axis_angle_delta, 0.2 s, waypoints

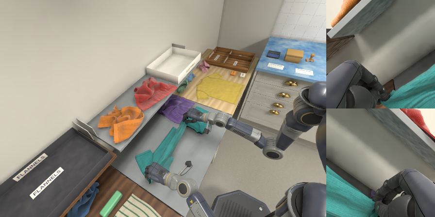R 593 -168 167, 53 0 -85, 85 0 53, 0, tips 17 49 120, 23 59 126, 5 55 125, -12 50 122, -28 52 109. L 593 216 166, 53 0 -85, -85 0 -53, 0, tips 13 -66 113, 20 -45 122, 4 -49 122, -13 -49 122, -28 -51 109. Base. Camera 299 446 978, 43 -56 -71, -84 -54 -8

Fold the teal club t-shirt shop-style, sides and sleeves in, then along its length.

right position: 1.6 0.0 0.3; rotation: -0.21 -0.95 -0.22 0.2; thumb: 0.3 2.4 -1.4; index: -0.3 -2.2 -1.0; middle: 0.0 -0.9 -0.4; little: 0.0 0.0 0.0
left position: 1.7 0.0 0.4; rotation: -0.21 -0.98 -0.01 0.3; thumb: 0.5 -0.6 -0.4; index: 0.0 0.9 -0.5; middle: 0.1 0.4 -0.2; little: 0.0 0.0 0.0
base: 0.0 0.0 0.0
